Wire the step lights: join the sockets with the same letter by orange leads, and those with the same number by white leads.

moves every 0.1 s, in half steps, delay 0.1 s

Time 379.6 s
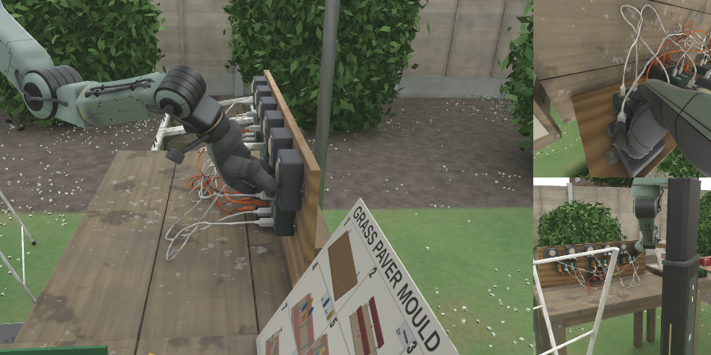C523 R510598463585546475487565575001t525541629i524569631m508554576r486552568e396562501

R516502498
R516502498499500498500
R518500497
R519498499
hold
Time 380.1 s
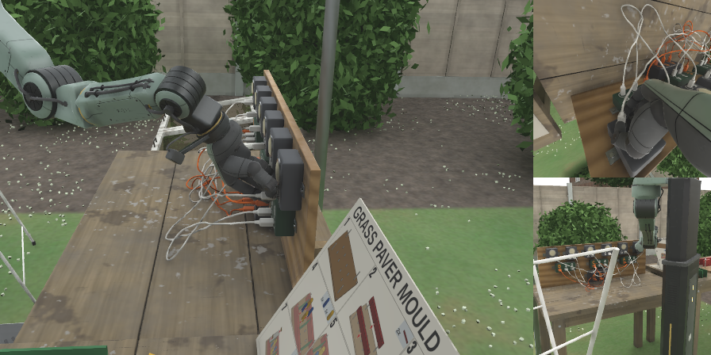C523 R510598463585546475487565574001t525541629i524569631m508554576r486552568e396562501

R520498501
R520500501
hold
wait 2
R516500498t500514493i503486493
R512500497t500500501i500499500
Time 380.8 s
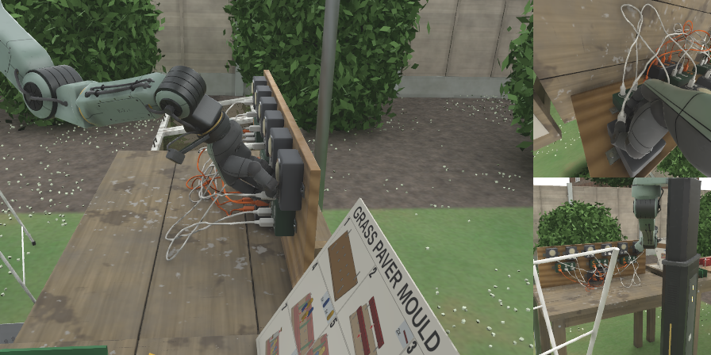C523 R510598463585545475487566574001t526541629i524569631m508554576r486552568e396562501

R510500498t500499500i499500500
R506502498i499501500
R497502499t500499500i500501500
R488500498t500499500i500501500
R481502497t500494500i500505499m500500501r500500501
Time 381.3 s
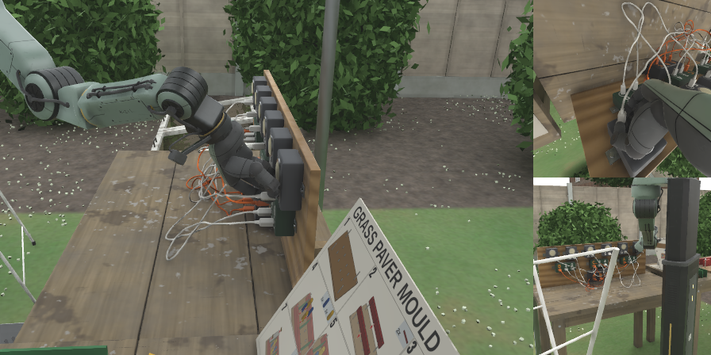C523 R511599463586545475487566574004t526539629i524572631m508554576r486552568e395563501

R475504497t498494500i499507499m500499506r500498505
R473506498t497496500i499507499m500498509r500497508
R478504498t497500500i499503500m500498509r500497508
R485504500i500499500m500500507r500499506
Rm500501505r500500504
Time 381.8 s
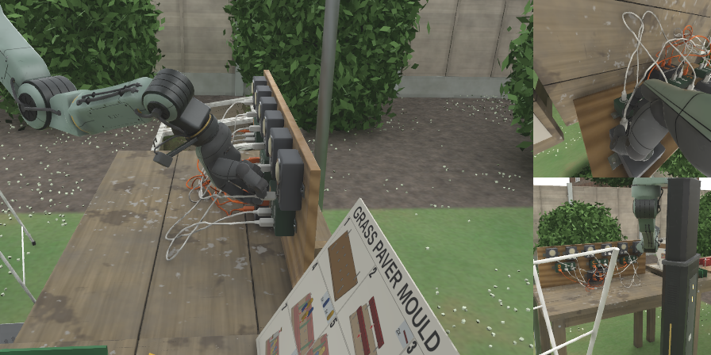C523 R505600462586545475487566574012t523534629i523579630m508552584r487549575e392568502

R500500500r500500503
Rt500501500
Ri500498500m500500501
R501500502t500504500i501495500
R501500504t500504500
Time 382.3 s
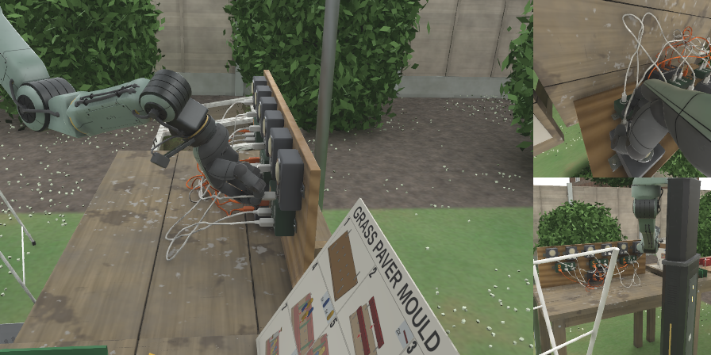C523 R504600462586545475487566574010t523536629i523576631m508552589r487548580e391568502

R501500504i501495500
R501500504i500495500
Rt499502499i500495500
Rt499497499i500495500
Rt500502498i501497498
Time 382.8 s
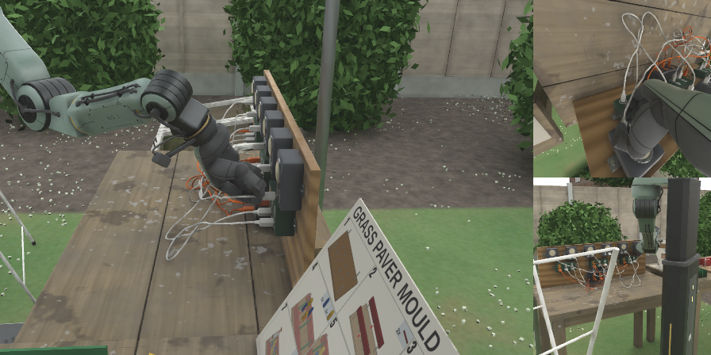C523 R505600462586545475487566574002t522539629i524569631m508552589r487548580e391568502

Rt501507497i502493496m500500497r500500498
Rt501505499i501497498r500500497
Rm500500497
Rt500505498i500495498m500500498r500501497
Rt500506498m500500497r500501497
Rt501507497i501494497m500500497
